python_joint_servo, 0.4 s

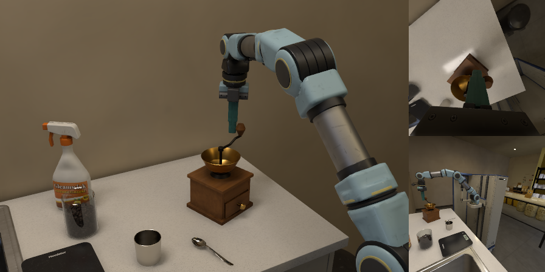R joints 86 40 -16 64 11 77 -156, 110 -772 217, 1 -1 -100, -82 57 -1, 0. Torso joints 704. Camera 763 265 752, -43 -80 -42, -88 47 0
arm.servo_j([1.506, 0.694, -0.273, 1.113, 0.185, 1.347, -2.716])
arm.gripper.move(0.000)
torso.move(0.704)

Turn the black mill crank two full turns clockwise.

arm.servo_j([1.453, 0.445, -0.322, 1.540, 0.153, 1.172, -2.761])
